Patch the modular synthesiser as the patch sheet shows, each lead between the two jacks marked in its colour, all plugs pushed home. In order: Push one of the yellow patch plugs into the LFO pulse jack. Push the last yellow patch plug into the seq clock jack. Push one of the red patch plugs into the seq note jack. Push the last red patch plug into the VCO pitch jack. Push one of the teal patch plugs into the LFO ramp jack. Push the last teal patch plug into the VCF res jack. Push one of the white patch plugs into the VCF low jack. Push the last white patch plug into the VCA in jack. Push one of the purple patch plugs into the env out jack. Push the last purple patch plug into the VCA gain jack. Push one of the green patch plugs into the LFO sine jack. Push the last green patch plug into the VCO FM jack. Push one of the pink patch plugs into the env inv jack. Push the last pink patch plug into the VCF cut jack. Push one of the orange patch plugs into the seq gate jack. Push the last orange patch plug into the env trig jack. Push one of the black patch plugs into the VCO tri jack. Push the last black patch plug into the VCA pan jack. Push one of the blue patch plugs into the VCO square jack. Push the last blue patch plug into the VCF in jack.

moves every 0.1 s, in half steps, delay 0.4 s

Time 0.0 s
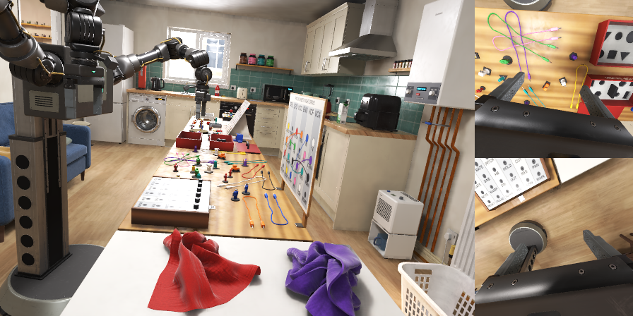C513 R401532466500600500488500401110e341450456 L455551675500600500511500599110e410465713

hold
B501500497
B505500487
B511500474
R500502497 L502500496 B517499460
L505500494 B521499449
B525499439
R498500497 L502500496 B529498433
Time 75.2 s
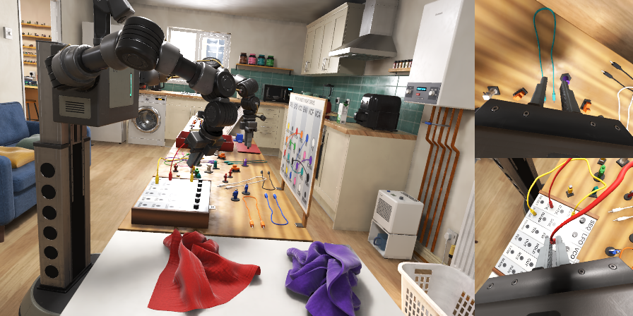C513 R469569504461582541571500570009e438484459 L522582661503600501538500408026e465492677

hold
hold
L500498500
hold
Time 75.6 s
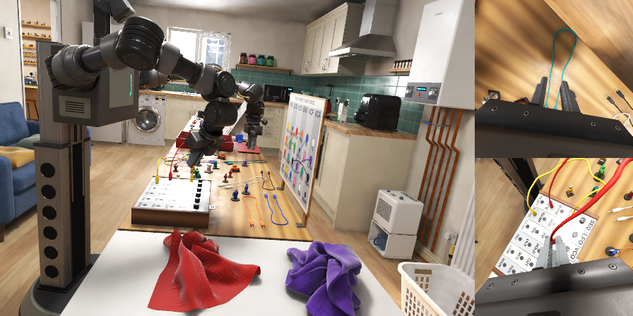C513 R469569504461582541571500570009e438484459 L526586670500600500551500414026e466498674

R500512500
R498528501
R498548501
R500560500
R500556500
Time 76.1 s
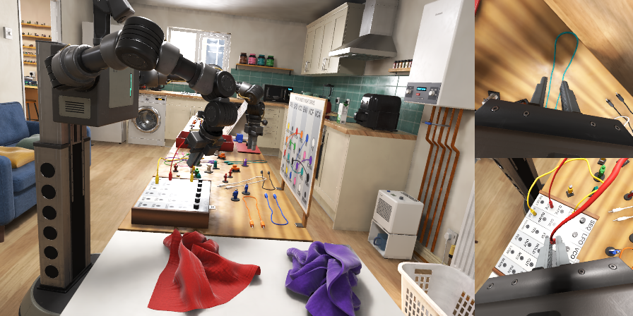C513 R469569504461582541571500570009e438484459 L526586670500600500552500414026e466498674

R499544498500500500500
R500526500
hold
R498504501
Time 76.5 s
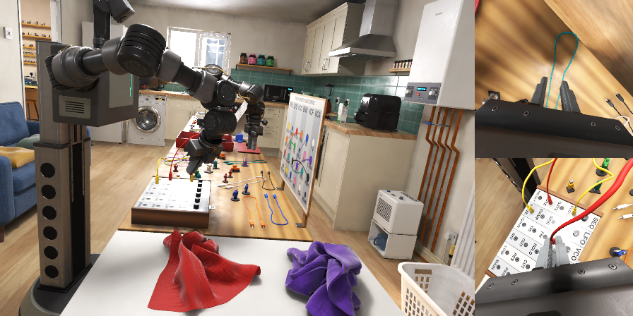C513 R468578504460582541571500570009e440491459 L526586670500600500552500414026e466498674

hold
hold
hold
hold
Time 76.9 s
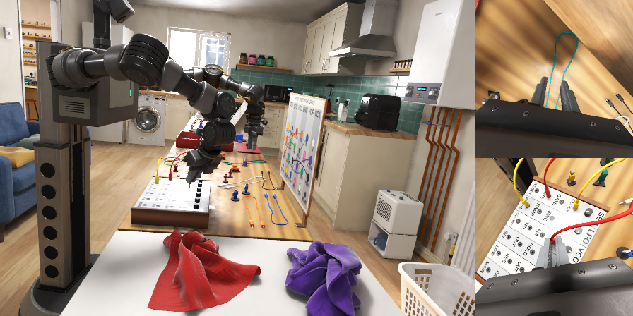C513 R469583504460582541571500570009e441493460 L526586670500600500552500414026e466498674

hold
hold
hold
R500502500
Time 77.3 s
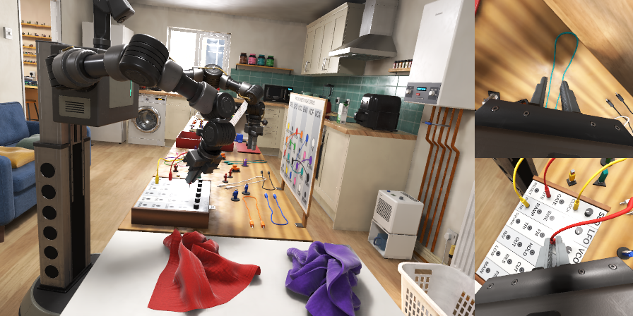C513 R468583504460582541571500570009e441493460 L526586670500600500552500414026e466498674

R502506499
R502510499
R500512500
R500512500
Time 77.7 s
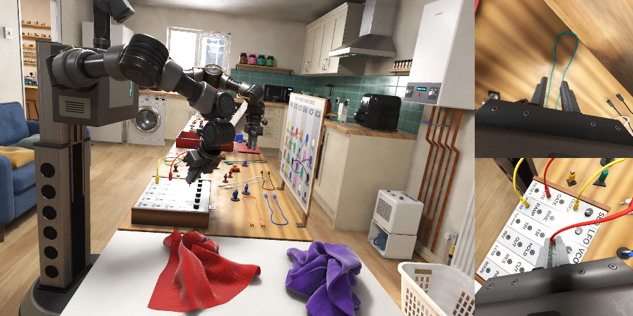C513 R468583504460582541571500570009e441493460 L526586670500600500552500414026e466498674

R500514500 L500502500500500500492
R500516500 L498514501
R499520498 L498530504
R500522500500500500500 L499546506
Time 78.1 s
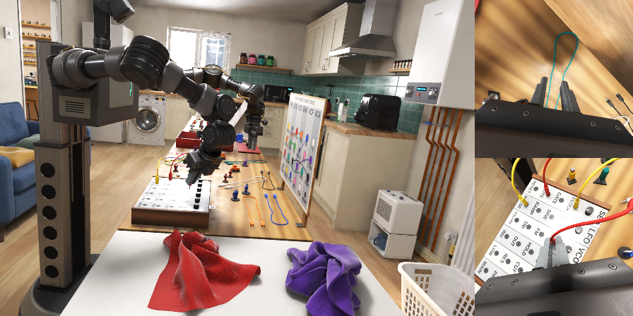C513 R469585504460582541571500570009e441495460 L526586670500600500552500414026e466498674

R500524500 L499554506
R500524500 L501552504
R499524498e500520497 L501546502
R499520498e499520496 L503538500
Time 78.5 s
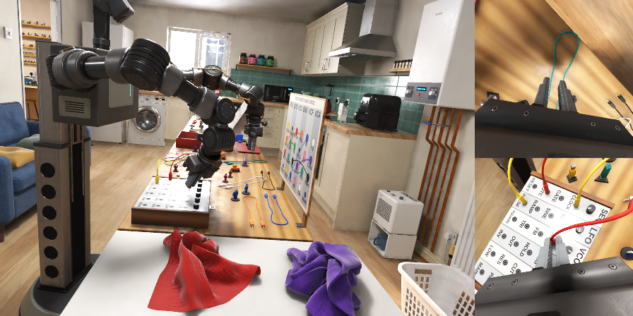C513 R468587504460582541571500570009e442496460 L526590671500600500552500414018e467501674

R499516498 L502532499
R499508498
R499500498 L502508499
R500498500
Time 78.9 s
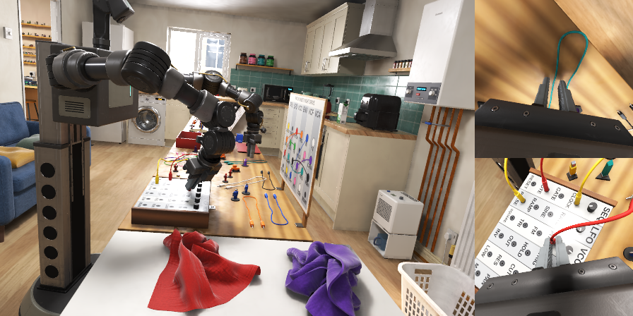C513 R468589504460582541571499570009e442498460 L526599672500600500552500414018e467507672

hold
L500498500
L500500500500500500482
L500500500
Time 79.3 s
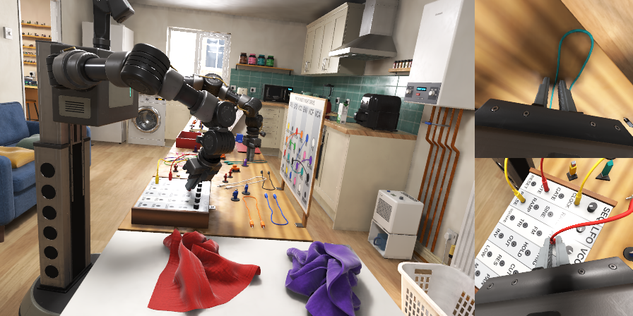C513 R468589504460582541571500570009e442498460 L526603672500600500552500414018e467509672

hold
hold
hold
hold
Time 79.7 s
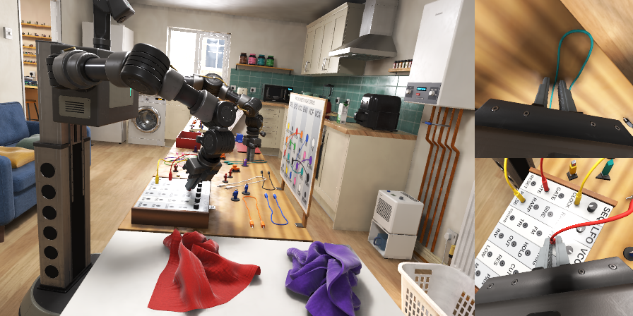C513 R468589504460582541571500570009e442498460 L526603672500600500552500414018e467509672

hold
hold
hold
hold
R502496499
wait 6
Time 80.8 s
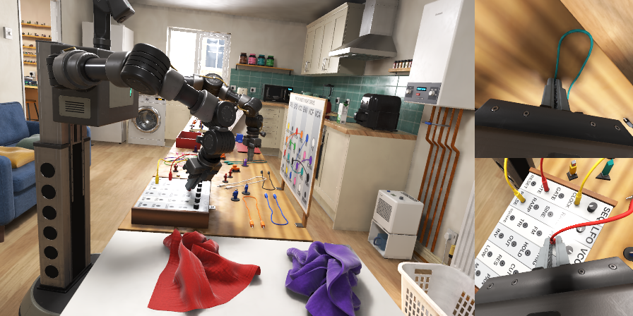C513 R468589504460582541571500570009e442498460 L526603672500600500552500414003e467509672

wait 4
R502494499500500500510
hold
hold
hold
R499500498
R505490494 L500492500
R512474486 L500484500
R520454480 L499470498499498498500
R522438476 L496464495497496500500
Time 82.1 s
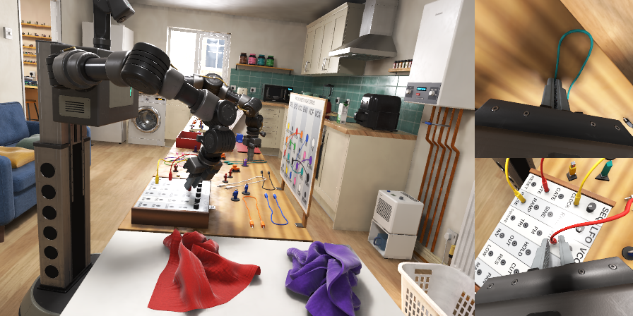C513 R469588504460582541571500570019e442498460 L526603672500600500552500414003e467509672

R525418476500502500500 L489458488494492499500
R525404481501504502500 L483456481493486498500
R526402518506522505500 L478446474490480497500e478468557
R525412566516544511528 L475434471489478496500
